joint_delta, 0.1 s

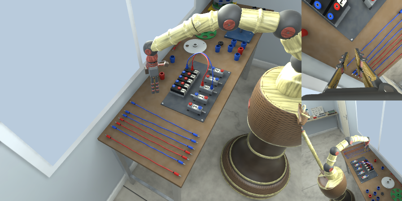R joints -4 39 35 50 11 58 -30, 766 93 989, -2 16 -99, -46 87 15, 23. Torso joints 325. Base. Camera 404 933 2012, 27 -57 -78, -95 -30 -11

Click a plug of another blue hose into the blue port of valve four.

R502490519503548400589500 B500500500
